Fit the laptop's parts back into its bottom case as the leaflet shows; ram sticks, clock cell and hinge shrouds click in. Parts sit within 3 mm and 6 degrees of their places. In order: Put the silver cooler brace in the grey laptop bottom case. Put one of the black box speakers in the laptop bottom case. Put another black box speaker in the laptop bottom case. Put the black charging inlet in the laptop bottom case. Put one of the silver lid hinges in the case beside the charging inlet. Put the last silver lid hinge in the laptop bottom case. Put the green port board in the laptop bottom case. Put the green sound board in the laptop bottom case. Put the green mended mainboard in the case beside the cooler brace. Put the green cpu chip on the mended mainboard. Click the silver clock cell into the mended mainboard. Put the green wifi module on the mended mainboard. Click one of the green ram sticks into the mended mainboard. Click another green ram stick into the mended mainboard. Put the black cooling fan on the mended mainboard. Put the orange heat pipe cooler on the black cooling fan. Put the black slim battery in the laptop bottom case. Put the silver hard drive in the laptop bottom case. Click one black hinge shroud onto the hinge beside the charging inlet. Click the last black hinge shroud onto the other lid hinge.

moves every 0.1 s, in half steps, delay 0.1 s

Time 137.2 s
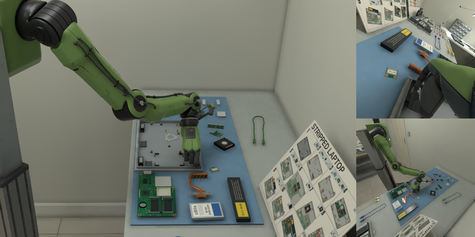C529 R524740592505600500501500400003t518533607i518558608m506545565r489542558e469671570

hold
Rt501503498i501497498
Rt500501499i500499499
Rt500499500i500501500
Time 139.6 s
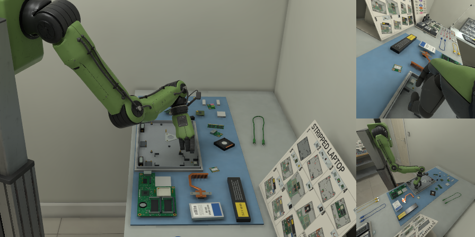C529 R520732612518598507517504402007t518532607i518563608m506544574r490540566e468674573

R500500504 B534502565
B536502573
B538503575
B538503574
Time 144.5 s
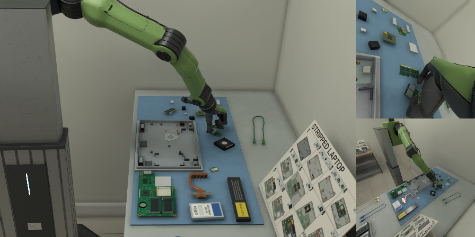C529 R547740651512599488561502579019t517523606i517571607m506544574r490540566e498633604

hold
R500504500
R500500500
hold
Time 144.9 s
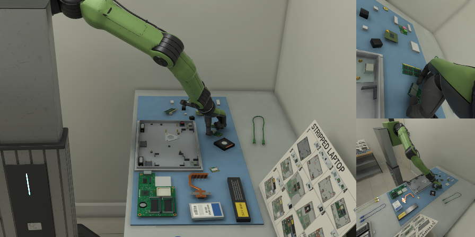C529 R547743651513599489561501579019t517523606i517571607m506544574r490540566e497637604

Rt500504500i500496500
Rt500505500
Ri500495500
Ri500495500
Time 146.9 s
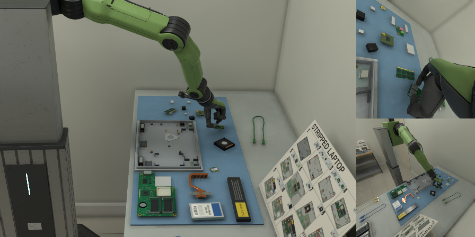C529 R547734651518596480563505578013t517527607i518566608m507544565r490542557e502624609

R474496537502478510500
R463492556503466516500
R455486564503458520500
R449480568503452520500
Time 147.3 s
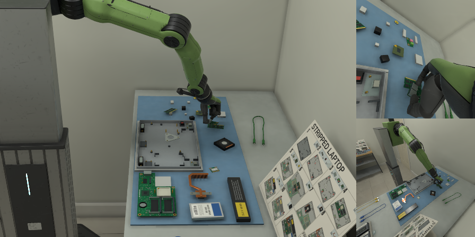C529 R541733659513598484547508588013t517527607i518566608m506544565r490542557e503623611

R447478563503452520500
R445472563505452518500
R445468559505452516500
R443464559505452516500
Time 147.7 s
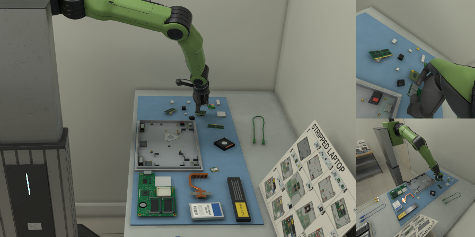C529 R529728673504599489512510599013t517527607i518566608m506544565r490542557e504619619

R441462555503452514500
R441458555503450512500
R441456551505450512500
R439452551506450510500
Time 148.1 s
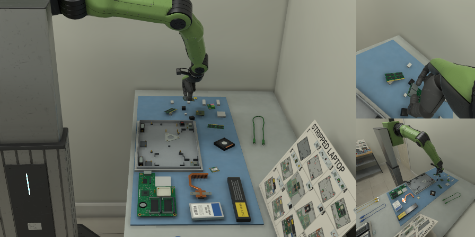C529 R515719686497600492471506596013t517527607i518566608m506544565r490542557e505612630

R440450549506450510500
R440448549506450508500
R438446547508450508500
R438446547508450506500
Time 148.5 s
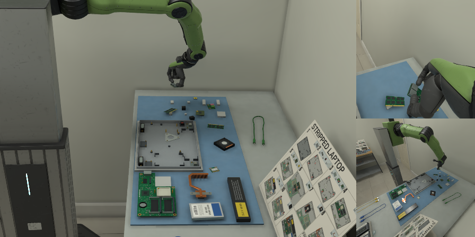C529 R504710695494600495442501581013t517527607i518566608m506544565r490542557e504607638

R438444545508450504500
R438442545508450504500
R436440543508450502500
R436438543510450502500
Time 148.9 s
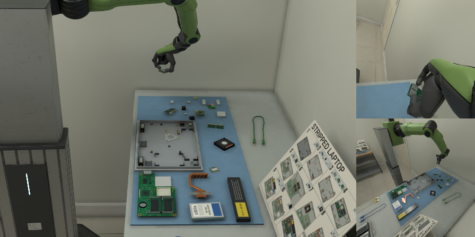C529 R490698705492600498416495555013t517527607i518566608m506544565r490542557e502599649

R436436541510452500500
R436436539510452498500
R438436539510450496500
R438436537512452497500
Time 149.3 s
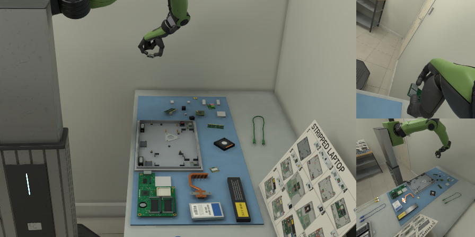C529 R477685714493600502402493521013t517527607i518566608m506544565r490542557e496589661

R440438533512454497500
R453448526510462496500
R465460518506472496500
R482478509504484498500
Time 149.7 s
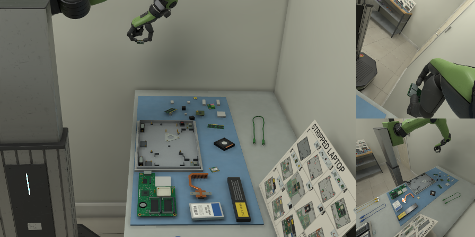C529 R466673721495600508401496490013t517527607i518566608m506544565r490542557e487578670

hold
R500500500
hold
hold
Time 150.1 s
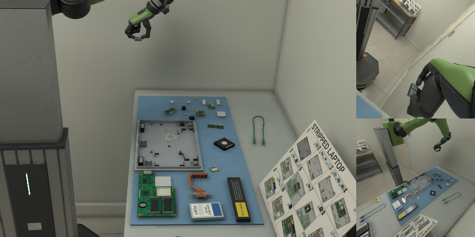C529 R464671721495599509401496485013t517527607i518566608m507544565r490542557e485576672

Rt501504498 B496500499
B488500498
B478500496
B470500494
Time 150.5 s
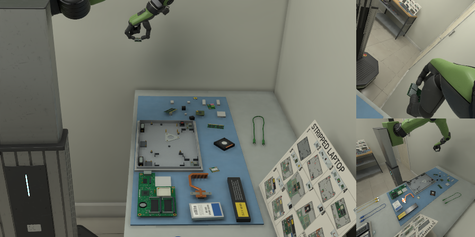C529 R465671718495599509401496485013t518527607i518566608m506544565r490542557e485576667

B462500491
B454501490
B447501489
B442501490
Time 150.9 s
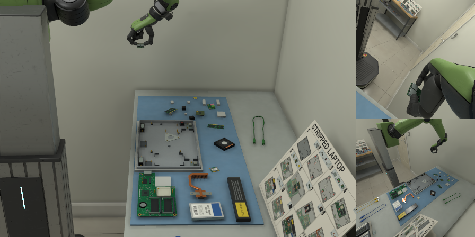C529 R470671696495599509401496488013t518527607i518566608m507544565r490542557e489576646

B437501491
B432501490
B430501489
B428501489
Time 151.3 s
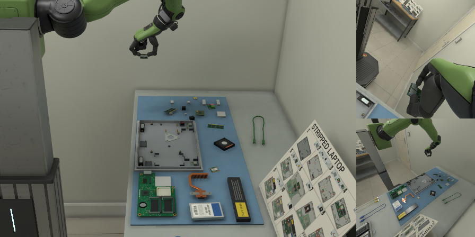C529 R475671665495599510400496491013t518527607i518566608m506544565r490542557e492576614

B428501489
B428501489
B430501489
B433501489
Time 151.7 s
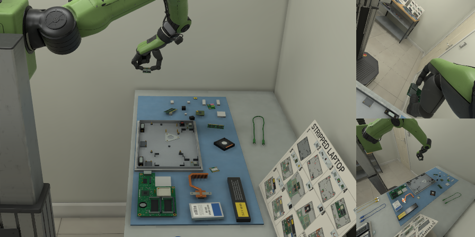C529 R479671636496599510400496494013t518527607i518566608m506544565r490542557e495576589

B437501490
B442501491
B448500493
B455500494
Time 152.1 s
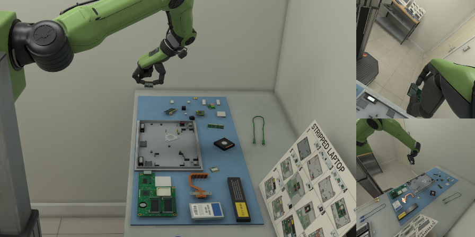C529 R482671606496599510400496497013t518527607i518566608m507544565r490542557e496576558

B463500494
B472500494
B480500496
R500502504498500500500 B489500498
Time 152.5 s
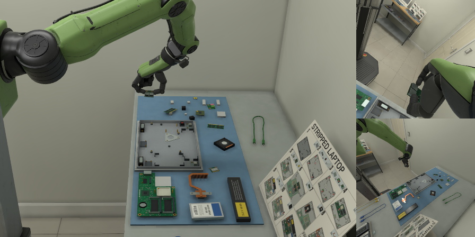C529 R483671589496599510400496499013t518527607i518566608m506544565r490542557e497576538

hold
hold
hold
hold
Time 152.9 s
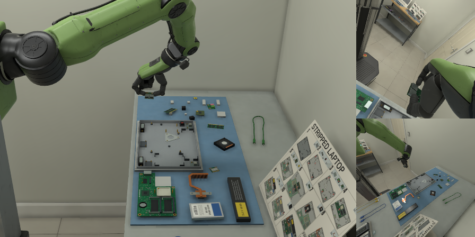C529 R483671589496599509400496499013t518527607i518566608m506544565r490542557e497576537

hold
hold
R500504500
R500514502e500512500
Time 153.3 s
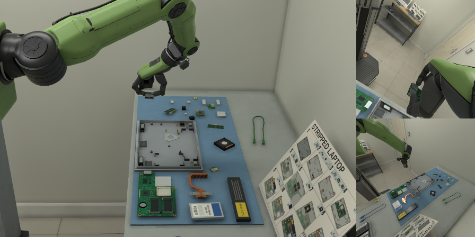C529 R483671589496599510400496499013t518527607i518566608m506544565r490542557e497576537

R498524500e500524500
R500532500e500534500
R500540500e500540500
R500548502e500546500
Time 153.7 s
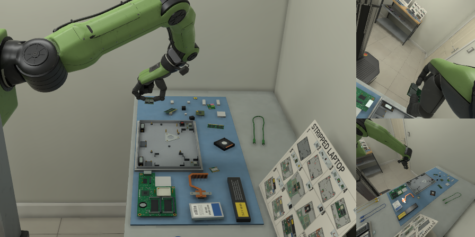C529 R483677589496599510400496499013t518527607i518566608m506544565r490542557e497580537

R498556502e500548502
R500554502e500548502
R500548502e500546500
R500546502e500546500
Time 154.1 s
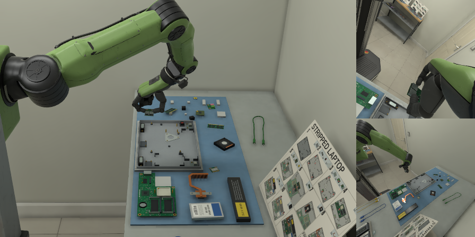C529 R483688589497599510400497499013t518527607i518566608m506544565r490542557e497591537

R498546502e500546500
R500546502e500546500
R500548502e500546500
R500550502e500546500
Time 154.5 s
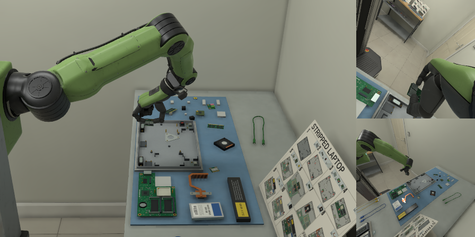C529 R483699589497599510400497499013t518527607i518566608m507544565r490542557e497603537

R500548502e500546500
R500546502t499503498e500544500
R500544502e500544500
R498546502e500546500
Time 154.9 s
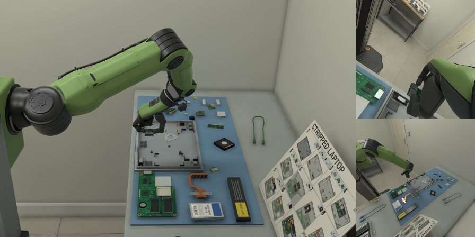C529 R483708589497599510400497499013t518527607i518566608m506544565r490542557e497611537

R498548502e500546500
R500548502e500546500
R500548502e500546500
R500546502e500546500
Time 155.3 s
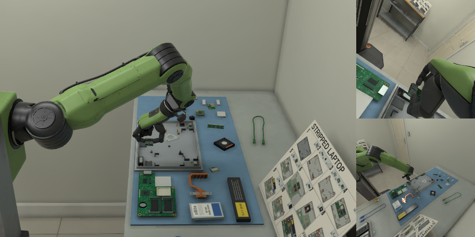C529 R483719589497599510400497499013t517527607i518566608m506544565r490542557e497623537

R500548502e500546500
R500544502e500544500
R500538502e500542498
R500526502e500534498
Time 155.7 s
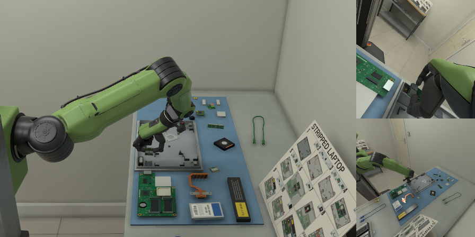C529 R483728589497599510400497499013t517527607i518566608m506544565r490542557e497633537

R500516500e500520500
hold
hold
R498500500
R496492502500498500500
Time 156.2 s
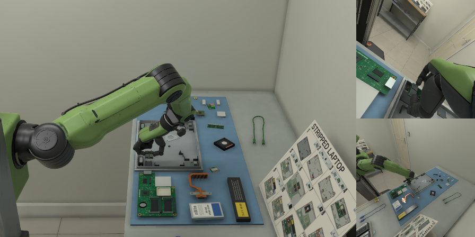C529 R483730589496599510400496499013t517527607i518566608m506544565r490542557e497635537

R496484504500496502500
hold
R498496500
hold
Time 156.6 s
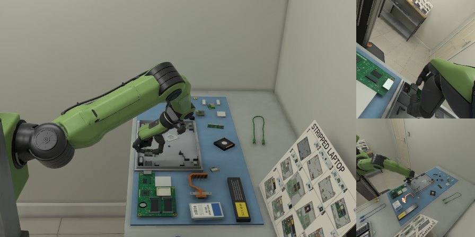C529 R483728589495599509400496497013t517527607i518566608m506544565r490542557e496634537

hold
R500504500
R500516500e500516502
R500530500e498532502
R500534500e498536502
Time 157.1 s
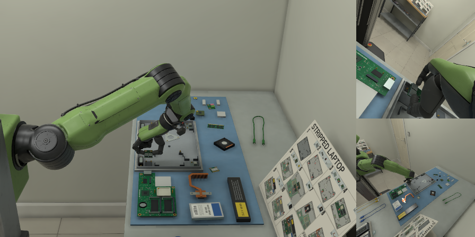C529 R483732589495599509400496497013t517527607i518566608m507544565r490542557e496638537

R500524502e498524502
hold
hold
hold
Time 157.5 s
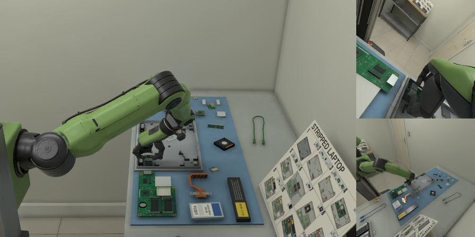C529 R483734589495599509400496497013t517527607i518566608m506544565r490542557e496641537

hold
R500510500500500498500
R500518498502500496500
R498522498502500496500
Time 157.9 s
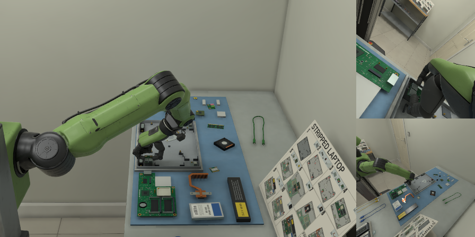C529 R483736589497599510400497497013t517527607i518566608m506544565r490542557e496641538

R498522500502500494500
R498518500
R500512500500500496500
R500506500
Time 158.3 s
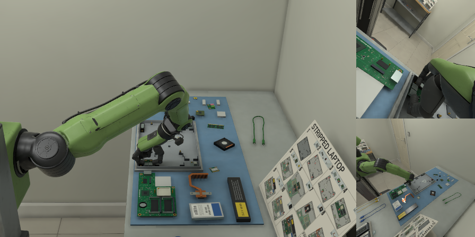C529 R483740589499599511400500497013t517527607i518566608m506544565r490542557e496642538

hold
hold
Rt499502499i500497499
Rt500501500i500499500
Rt500498500i500502500
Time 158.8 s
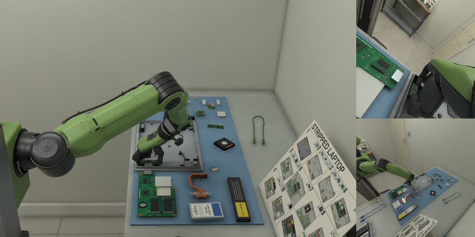C529 R483740589500599511400500497013t517527607i517566608m507544565r490542557e496642539

hold
hold
Ri500502500
R498498500
R500490500498498502500
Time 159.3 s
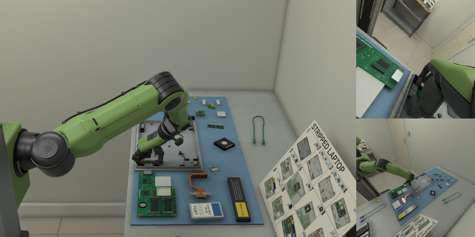C529 R483740589500599511400500497016t517525607i518568608m506544565r490542557e496642539

R500480502496498504500i500501500m500500501r500499501
R500468504494498504500m500499505r500499505
R500464510t500501500m500500506r500499505
R499466516500500500500m500500506r500499506
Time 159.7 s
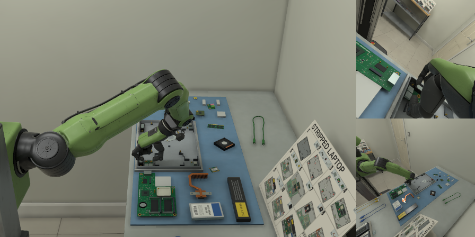C529 R483735590498600508400498496016t517525607i518569608m507543568r490541560e495641539

R499476514502502498500m500500504r500499504
R500488508m500500503
hold
R500500500i500499500r500500501
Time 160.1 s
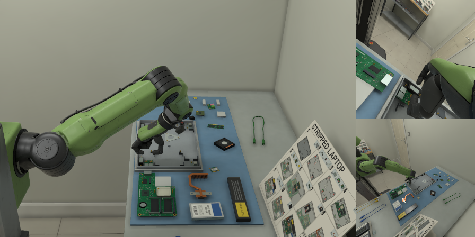C529 R483731592498600508400499496015t517526607i518568608m506544574r490540566e494638539

hold
Rt500499501i499501502
Rt501494508i498509510
Rt500481516i497522516
Rt499470515i498529513
Rt500471508i500523505
